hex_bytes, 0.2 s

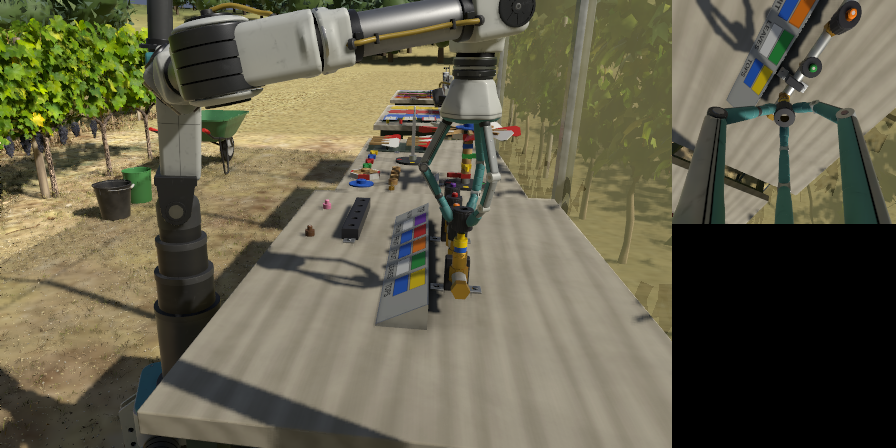R 193 243 774, 0 100 0, 100 0 -10, 26, tips 0 -19 198, 17 10 199, -16 10 199. Base. Camera 387, 0 31 95, 100 0 0

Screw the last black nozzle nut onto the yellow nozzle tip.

80A80482B800800800EFC800800800800800800800800800800800800
